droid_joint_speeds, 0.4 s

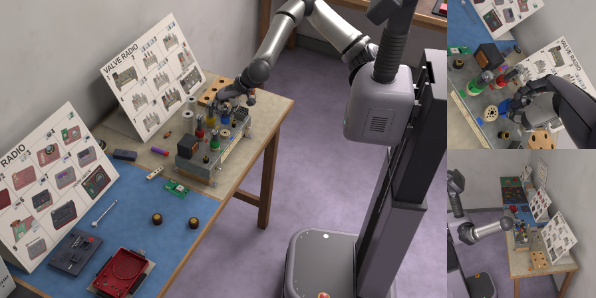R joints 122 31 60 115 -110 -66 94, 498 -24 187, 0 0 -100, 100 -9 0, 20, tips 13 23 104, 20 56 105, 5 56 105, -8 36 48. Torso joints 767. Base. Camera 311 1227 1289, 11 -70 -71, -99 -16 1

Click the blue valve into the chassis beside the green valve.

[-0.06, -0.01, -0.02, 0.00, -0.08, 0.02, 0.03, 0.93, 0.000, 0.000, 0.000, 0.000, 0.000, 0.000, 0.000, 0.000, 0.000, 0.000, 0.000, 0.000, 0.000, 0.000, 0.000, 0.000]
